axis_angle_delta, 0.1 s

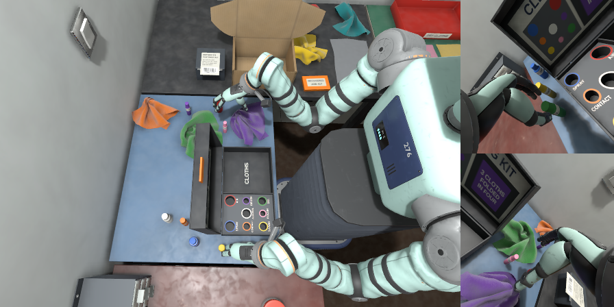R 468 -222 152, 0 0 -100, 100 0 0, 81, tips 13 -10 103, 18 89 104, 3 90 105. L 447 223 89, 0 0 -100, -100 0 0, 39, tips 12 -13 104, 18 -65 105, 4 -66 105. Base. Camera 488 243 870, -2 -39 -92, -100 1 2

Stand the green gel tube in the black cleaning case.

right position: 0.0 0.0 0.0; rotation: 0.08 -1.00 -0.02 0.1
left position: 0.0 0.0 -1.3; rotation: -0.61 -0.77 0.20 0.1; gripper: 4.0; thumb: 0.0 0.0 0.0; index: 0.0 0.0 0.0; middle: 0.0 0.0 0.0
base: 0.0 0.0 0.0
